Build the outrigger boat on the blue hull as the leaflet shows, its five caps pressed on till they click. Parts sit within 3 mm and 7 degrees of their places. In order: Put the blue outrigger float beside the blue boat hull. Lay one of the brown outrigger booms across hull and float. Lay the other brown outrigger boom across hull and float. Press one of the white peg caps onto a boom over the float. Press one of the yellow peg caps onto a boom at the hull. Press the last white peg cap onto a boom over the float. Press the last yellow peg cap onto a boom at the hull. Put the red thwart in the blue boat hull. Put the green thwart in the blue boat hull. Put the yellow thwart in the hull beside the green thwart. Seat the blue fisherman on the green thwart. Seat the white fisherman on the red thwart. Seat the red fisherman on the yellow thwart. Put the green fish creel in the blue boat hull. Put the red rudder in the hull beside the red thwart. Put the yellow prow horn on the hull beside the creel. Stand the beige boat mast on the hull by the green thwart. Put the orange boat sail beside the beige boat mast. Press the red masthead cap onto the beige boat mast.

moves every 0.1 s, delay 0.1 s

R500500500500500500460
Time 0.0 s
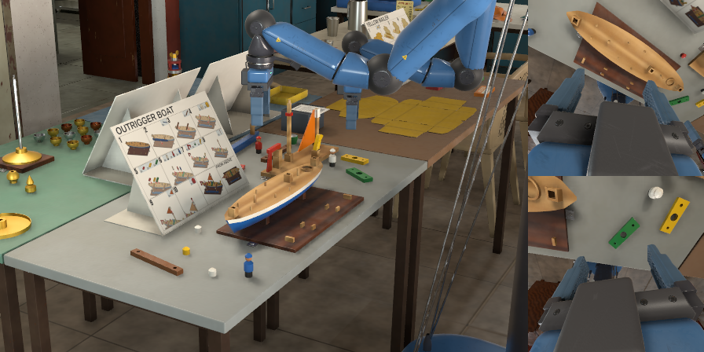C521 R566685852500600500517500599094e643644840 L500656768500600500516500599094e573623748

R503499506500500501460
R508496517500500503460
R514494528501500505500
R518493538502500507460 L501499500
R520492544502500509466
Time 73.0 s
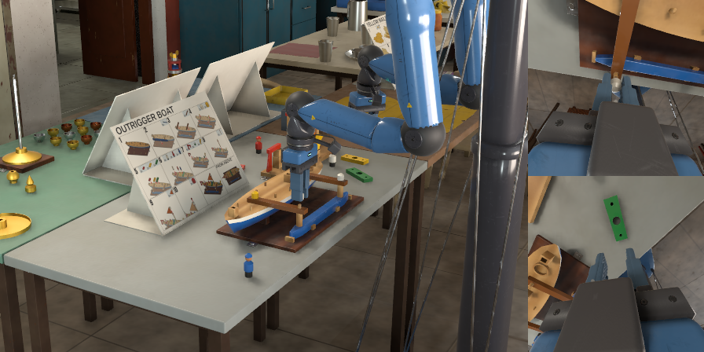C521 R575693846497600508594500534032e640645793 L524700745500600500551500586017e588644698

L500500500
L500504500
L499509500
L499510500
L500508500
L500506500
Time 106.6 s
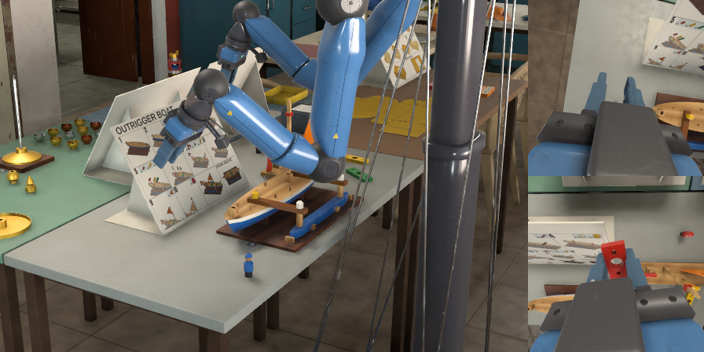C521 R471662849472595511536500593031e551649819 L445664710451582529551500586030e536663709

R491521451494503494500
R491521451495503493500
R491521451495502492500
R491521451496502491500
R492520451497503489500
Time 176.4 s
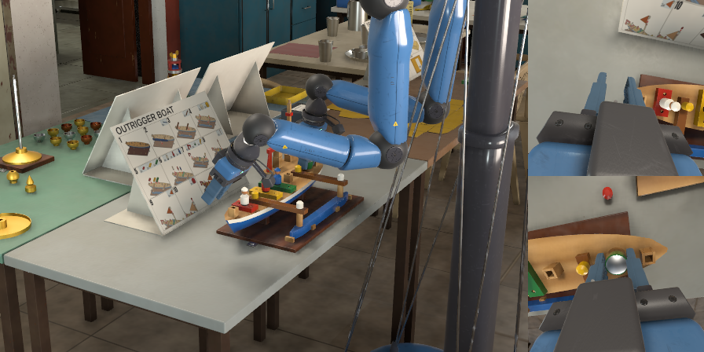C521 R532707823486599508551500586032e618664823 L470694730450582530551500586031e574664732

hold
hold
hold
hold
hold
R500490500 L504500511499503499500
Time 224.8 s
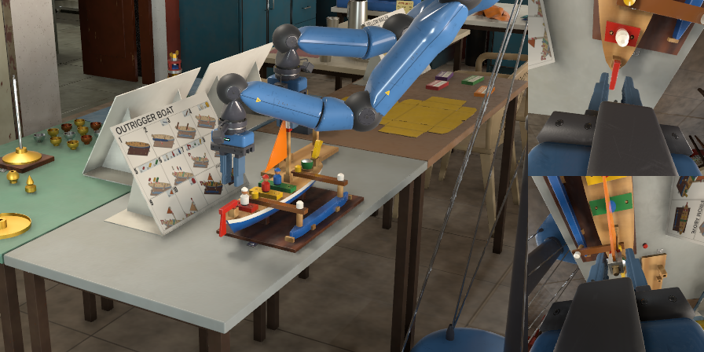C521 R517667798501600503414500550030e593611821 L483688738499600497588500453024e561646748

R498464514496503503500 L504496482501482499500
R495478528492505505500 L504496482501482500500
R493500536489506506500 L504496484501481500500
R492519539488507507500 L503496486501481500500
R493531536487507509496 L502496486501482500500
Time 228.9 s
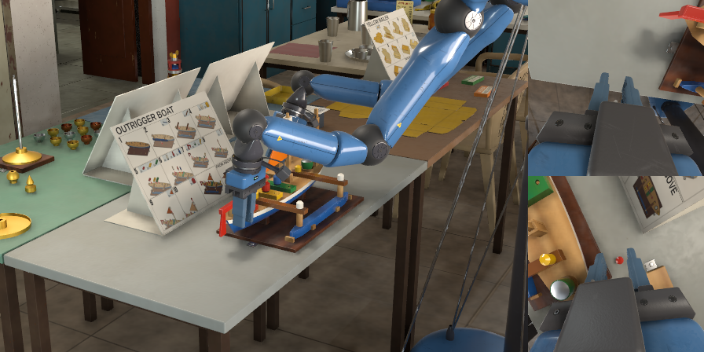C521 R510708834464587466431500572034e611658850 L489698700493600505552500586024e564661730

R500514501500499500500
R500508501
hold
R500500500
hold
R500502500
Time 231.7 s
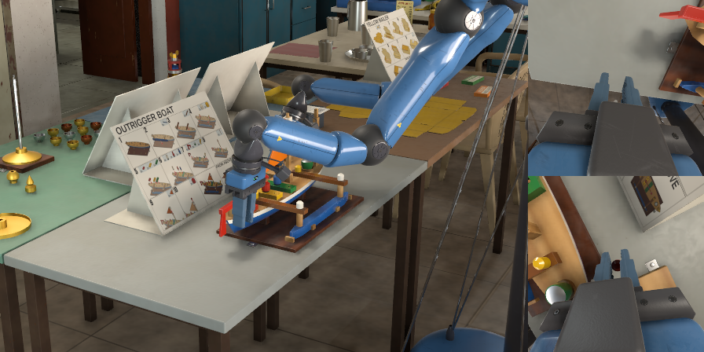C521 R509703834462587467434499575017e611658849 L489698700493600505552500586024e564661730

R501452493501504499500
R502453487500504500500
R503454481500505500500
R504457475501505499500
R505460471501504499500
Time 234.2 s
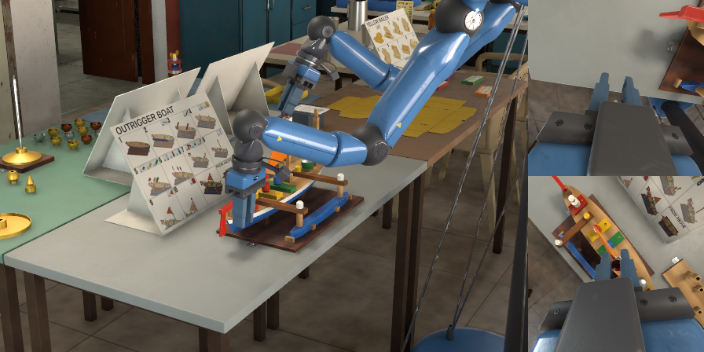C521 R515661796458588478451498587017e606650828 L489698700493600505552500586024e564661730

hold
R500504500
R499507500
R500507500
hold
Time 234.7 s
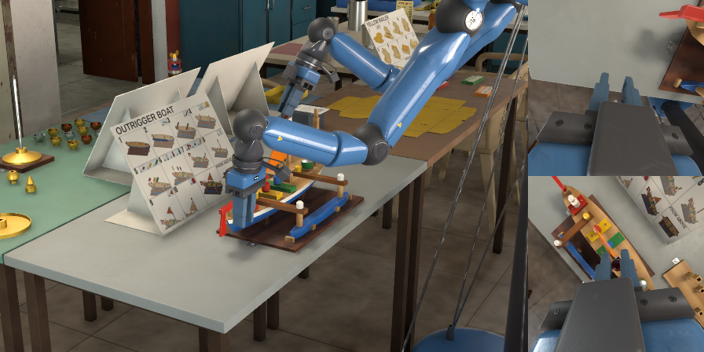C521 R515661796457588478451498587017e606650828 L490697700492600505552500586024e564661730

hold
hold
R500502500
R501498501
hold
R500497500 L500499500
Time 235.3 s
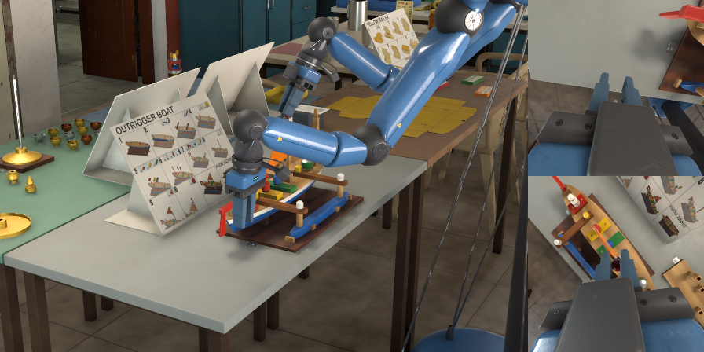C521 R515661797458588478451498587017e606650828 L489698700493600505552500586024e564661730

hold
hold
hold
hold
R500502500
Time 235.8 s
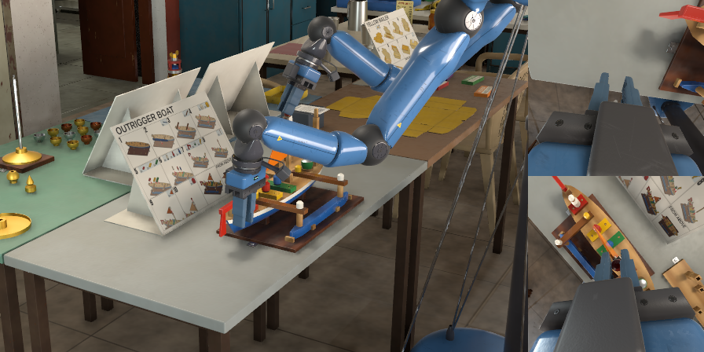C521 R515660796458588478451498587017e606650828 L489698700493600505552500586024e564661730

R500503500500500500513
hold
hold
hold
hold
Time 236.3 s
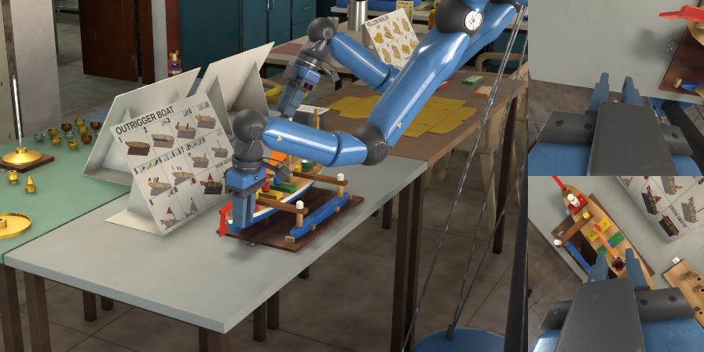C521 R515661796458588478451498587030e606650828 L489698700493600505552500586024e564661730

hold
R501489501
R502478504500502500500
R509480518500507500500
R517489534500511501500
R521499544499514501500
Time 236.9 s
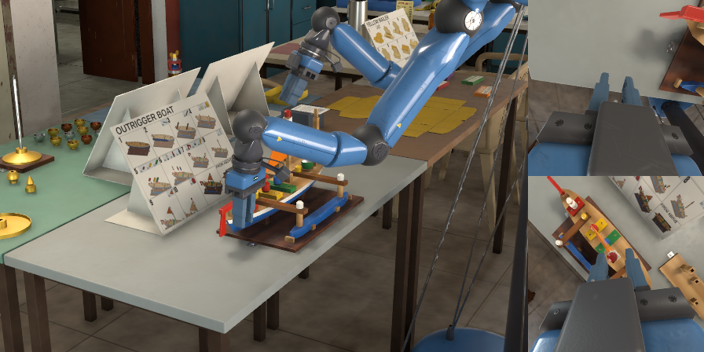C521 R518654802456588481457498590030e605650829 L489698700493600505552500586024e564661730

R523505548499516501500
R524508548499517501500
R523509547499518502500
R523509547500518502500
R523509547500518501500
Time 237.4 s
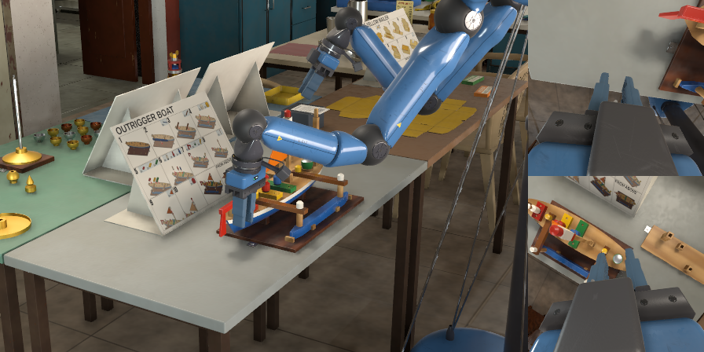C521 R532657830449586496491499600030e618664840 L489698700493600505552500586024e564661730

R523508547500518501500
R523508547500518502500
R523509547500518502500
R524509548501518502500
R524508548501518502500
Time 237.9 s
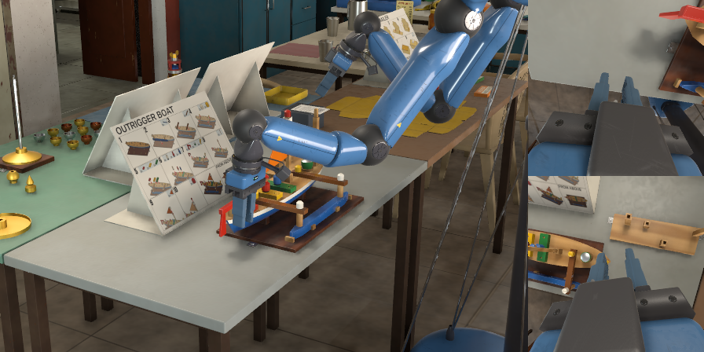C521 R545662856447584514525500597030e630671847 L489698700493600505552500586024e564661730

R524508547501517501500
R522508543501515501500
R520507538501513501500
R516505530500509501500
R511503521500506501500
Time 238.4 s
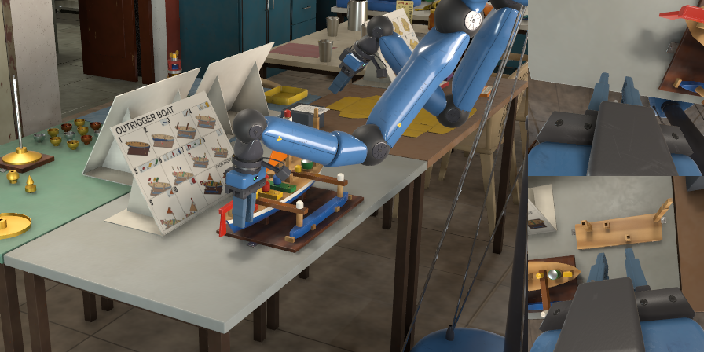C521 R557666878450582527549501587030e640675852 L489698700493600505552500586024e564661730

R506502511
R502501503501501499500
hold
hold
R500499500500500500530 L503481498500499500536
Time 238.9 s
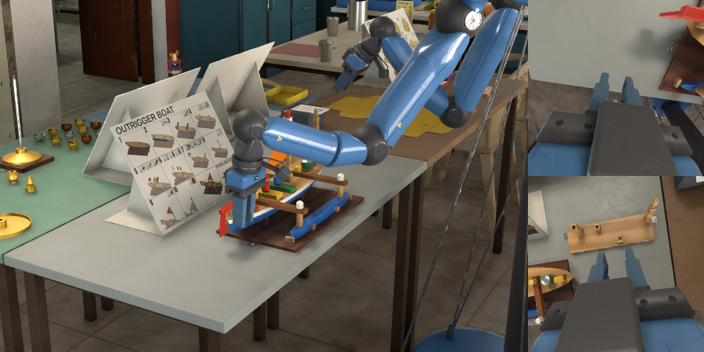C521 R558666881451582529551500586030e641676853 L489698700493600505552500586024e564661730

L505467496
L504476497
hold
hold
L499500500
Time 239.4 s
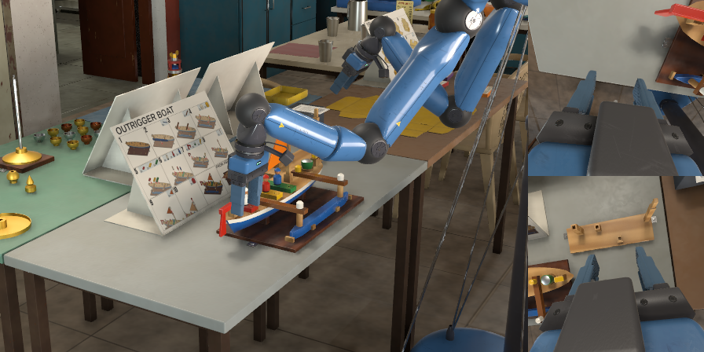C521 R558666881451582529551500586060e641676853 L491689699492600504551500586060e563659729

hold
hold
hold
hold
R500500500
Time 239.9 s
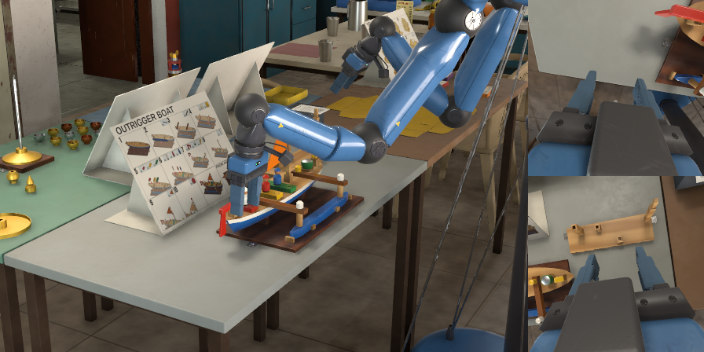C521 R558666881451582529551500586060e641676853 L491688699493600504551500586060e562659729

hold
hold
hold
hold
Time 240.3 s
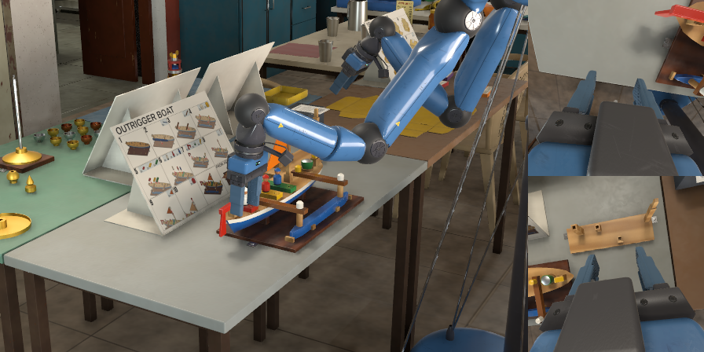C521 R558666881451582529551500586060e641676853 L491689699493600504551500586060e562659729

hold
hold
hold
hold
hold
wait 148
done
